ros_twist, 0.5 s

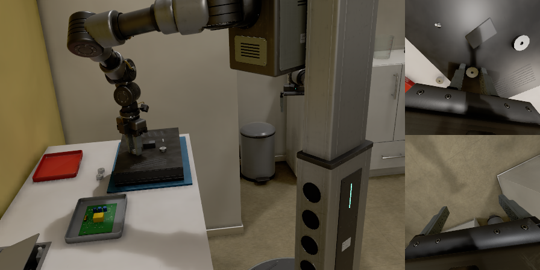R 425 -503 24, 0 0 -100, 74 68 0, 110. L 470 335 76, 0 0 -100, -99 -15 0, 32. Base. Camera -717 955 645, 73 -57 -37, -63 -77 -6

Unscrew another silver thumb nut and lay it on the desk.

right_twist: {linear: {x: 0.000, y: 0.000, z: 0.000}, angular: {x: 0.00, y: 0.00, z: 0.00}}
right_gripper: {position: 0.110}
left_twist: {linear: {x: 0.000, y: 0.000, z: 0.001}, angular: {x: 0.00, y: 0.00, z: -0.99}}
left_gripper: {position: 0.032}
cmd_vel: {linear: {x: 0.000, y: 0.000}, angular: {z: 0.000}}
